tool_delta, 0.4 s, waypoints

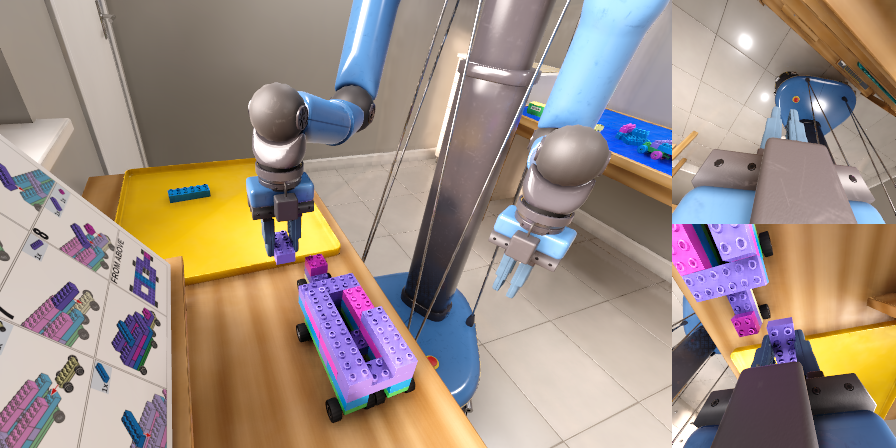R -66 370 462, 0 100 0, -94 0 -35, 31. L 305 378 402, 0 100 0, -73 0 69, 12. Base. Camera 472, 4 57 82, 100 -7 0

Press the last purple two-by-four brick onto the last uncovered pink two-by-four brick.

R591436482500501497470 L500500500 B500500500
